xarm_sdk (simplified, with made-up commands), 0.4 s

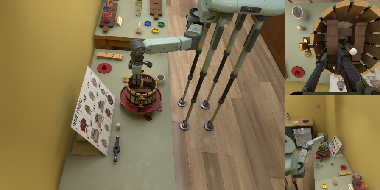R 618 498 197, -2 -6 -100, -1 100 -6, 25. Base. Camera 615 1498 1180, -3 -67 -74, -100 -3 6
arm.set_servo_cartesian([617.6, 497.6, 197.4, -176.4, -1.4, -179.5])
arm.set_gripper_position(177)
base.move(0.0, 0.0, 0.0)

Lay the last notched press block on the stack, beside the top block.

arm.set_servo_cartesian([617.7, 496.7, 187.0, -176.4, -1.4, -179.4])
arm.set_gripper_position(0)
base.move(0.0, 0.1, 0.0)
